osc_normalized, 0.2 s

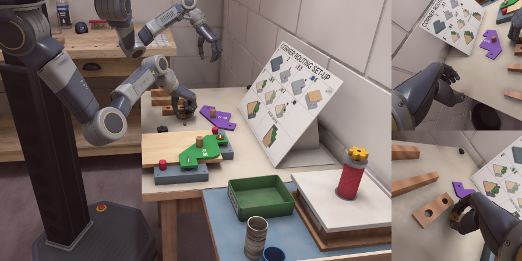R 338 205 19, 0 -1 -100, 68 73 -1, 19, tips 15 29 124, 23 64 125, 6 63 125, -10 40 63, -21 39 57. L 344 505 152, 0 0 -100, -95 32 -1, 37, tips 15 -21 124, 21 -73 125, 4 -73 125, -13 -73 122, -28 -75 109. Base. Camera 707 -834 572, -26 83 -49, 95 30 2

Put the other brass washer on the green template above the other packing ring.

[-0.001, 0.004, 0.013, 0.002, -0.011, -0.019, 0.90, 0.000, 0.000, 0.000, 0.000, 0.000, 0.000, 0.000, 0.000, 0.000, 0.000, 0.000, -0.008, -0.001, 0.000, -0.007, 0.000, 0.000, 0.000, 0.000, 0.000, 0.000, 0.22, 0.000, 0.000, 0.000, 0.000, 0.000, 0.000, 0.000, 0.000, 0.000, 0.000, 0.000, 0.000, 0.000, 0.000, 0.000, 0.000, 0.000, 0.000]
